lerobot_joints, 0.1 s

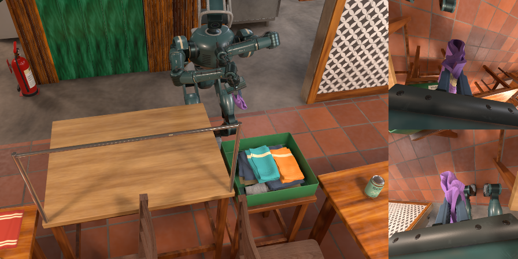R joints 94 14 -73 78 104 -93 -114, 471 33 957, -12 34 -93, 0 -94 -34, 12. L joints 123 9 -98 106 114 -101 90, 345 35 958, 12 35 -93, 1 93 36, 14. Torso joints 255. Base. Camera 1979 -611 2242, -70 18 -69, 24 97 1
{"right_j1.pos": 93.7, "right_j2.pos": 13.9, "right_j3.pos": -72.7, "right_j4.pos": 77.7, "right_j5.pos": 104.3, "right_j6.pos": -93.3, "right_j7.pos": -114.1, "right_grip.pos": 11, "left_j1.pos": 122.6, "left_j2.pos": 9.2, "left_j3.pos": -98.0, "left_j4.pos": 106.2, "left_j5.pos": 114.1, "left_j6.pos": -100.6, "left_j7.pos": 90.3, "left_grip.pos": 12, "t1.pos": 255.2, "forward.pos": 0.0, "left.pos": 0.0, "turn_left.pos": 0.0}

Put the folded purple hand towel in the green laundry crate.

{"right_j1.pos": 93.7, "right_j2.pos": 13.9, "right_j3.pos": -72.7, "right_j4.pos": 77.8, "right_j5.pos": 104.3, "right_j6.pos": -93.3, "right_j7.pos": -114.2, "right_grip.pos": 6, "left_j1.pos": 122.7, "left_j2.pos": 9.1, "left_j3.pos": -98.0, "left_j4.pos": 106.2, "left_j5.pos": 114.2, "left_j6.pos": -100.6, "left_j7.pos": 90.4, "left_grip.pos": 6, "t1.pos": 255.2, "forward.pos": 0.0, "left.pos": 22.2, "turn_left.pos": 0.2}
